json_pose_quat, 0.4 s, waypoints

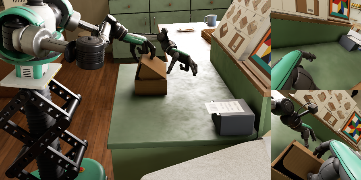R 487 31 128, 25 1 -97, 97 -1 25, 48, tips 14 16 124, 23 80 125, 6 79 125, -10 41 64, -21 39 57. L 652 36 53, -14 -77 -62, -98 18 -1, 96, tips 15 11 123, 24 -105 124, 7 -106 125, -10 -41 65, -22 -39 60. Base. Camera 536 -1267 567, -7 91 -42, 100 5 -5
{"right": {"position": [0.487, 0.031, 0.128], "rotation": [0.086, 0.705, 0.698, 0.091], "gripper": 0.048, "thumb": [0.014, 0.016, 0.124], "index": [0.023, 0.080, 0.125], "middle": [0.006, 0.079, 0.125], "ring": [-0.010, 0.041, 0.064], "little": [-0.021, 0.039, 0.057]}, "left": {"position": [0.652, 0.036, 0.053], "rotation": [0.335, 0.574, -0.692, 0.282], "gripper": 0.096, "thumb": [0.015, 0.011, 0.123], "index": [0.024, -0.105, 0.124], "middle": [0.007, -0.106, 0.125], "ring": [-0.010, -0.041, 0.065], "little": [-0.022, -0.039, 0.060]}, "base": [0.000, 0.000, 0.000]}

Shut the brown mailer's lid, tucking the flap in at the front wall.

{"right": {"position": [0.490, 0.031, 0.120], "rotation": [0.150, 0.692, 0.688, 0.156], "gripper": 0.039, "thumb": [0.015, 0.023, 0.124], "index": [0.023, 0.076, 0.125], "middle": [0.006, 0.075, 0.125], "ring": [-0.010, 0.041, 0.063], "little": [-0.021, 0.039, 0.058]}, "left": {"position": [0.653, 0.036, 0.052], "rotation": [0.336, 0.574, -0.692, 0.281], "thumb": [0.015, 0.012, 0.123], "index": [0.024, -0.106, 0.124], "middle": [0.006, -0.107, 0.125], "little": [-0.021, -0.039, 0.059]}}
